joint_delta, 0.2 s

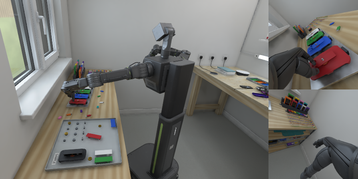R joints 102 72 -90 126 69 -75 56, 481 -266 1083, 0 -1 -100, 100 0 0, 81, tips 13 -11 103, 20 90 104, 5 89 105, -8 34 55, -18 33 50. L joints 66 71 -92 56 144 -44 -71, 520 524 855, 4 -9 -99, -89 46 -8, 5, tips 13 -27 105, 13 -52 106, 5 -37 61, -9 -34 53, -18 -33 49. Torso joints 737. Base. Camera -668 929 1525, 67 -61 -42, -64 -76 8

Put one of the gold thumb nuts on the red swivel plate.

R500500500500500500500499t500500500m500500500r500500499l500500499 L500500500500500500500501t500500500i500501500m500500501r500500503l500500501 B500500500
